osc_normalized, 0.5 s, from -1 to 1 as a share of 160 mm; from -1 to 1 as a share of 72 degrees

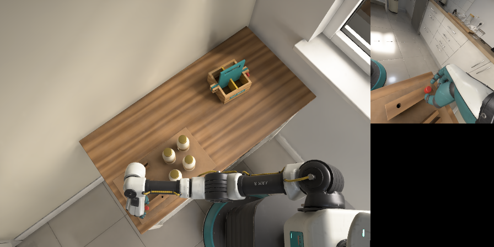R 555 -103 873, -13 3 -99, 18 98 0, 18, tips 15 23 125, 15 70 126, 7 44 74, -10 40 66, -21 39 59. Base. Camera 363 -57 2170, 3 -31 -95, -100 -5 -2

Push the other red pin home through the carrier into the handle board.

[0.000, -0.002, -0.061, -0.006, -0.004, 0.000, 0.89, 0.001, 0.041, 0.000, 0.008, -0.053, 0.001, 0.000, 0.000, 0.000, 0.000, 0.000, 0.000, 0.000, 0.000, 0.000, 0.000, 0.000, 0.000]
